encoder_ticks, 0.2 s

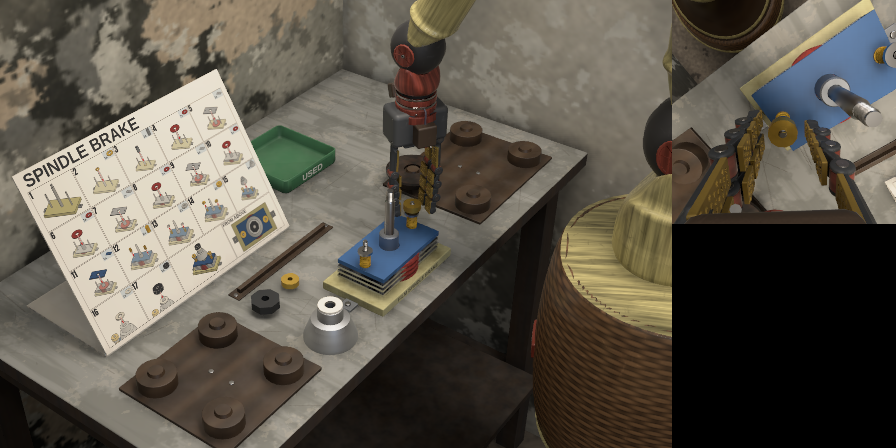R joints 24 3 40 109 0 28 -147, 423 -172 108, 0 0 -100, 83 56 0, 43. Torso joints 263. Base. Camera 223 1225 1072, 19 -79 -58, -97 -22 -1
2317,2080,2506,3287,2046,2365,372,43,263,0,0,2048

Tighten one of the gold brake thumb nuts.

2318,2080,2505,3287,2046,2366,172,18,263,0,0,2048
